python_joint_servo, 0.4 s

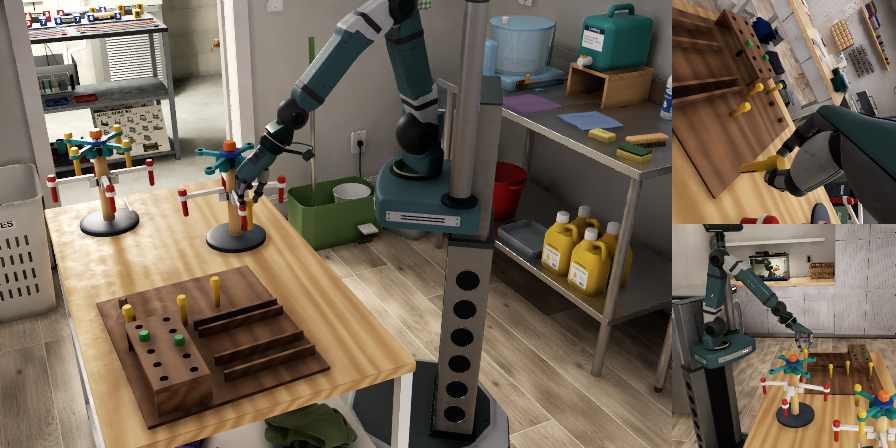R joints -33 6 131 3 -23, 446 254 222, 20 -15 -97, 62 78 0, 10, tips 16 29 124, 15 63 125, 7 45 63. Torso joints 668. Base. Camera -40 1785 978, 15 -88 -46, -98 -17 0
arm.servo_j([-0.581, 0.113, 2.291, 0.045, -0.407])
arm.gripper.move(0.010)
arm.move_thumb(0.016, 0.029, 0.124)
arm.move_index(0.015, 0.063, 0.125)
arm.move_middle(0.007, 0.045, 0.063)
torso.move(0.668)
base.move(0.000, 0.000, 0.000)

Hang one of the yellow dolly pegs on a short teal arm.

arm.servo_j([-0.400, -0.129, 2.284, 0.302, -0.409])
arm.gripper.move(0.000)
arm.move_thumb(0.016, 0.036, 0.122)
arm.move_index(0.016, 0.055, 0.123)
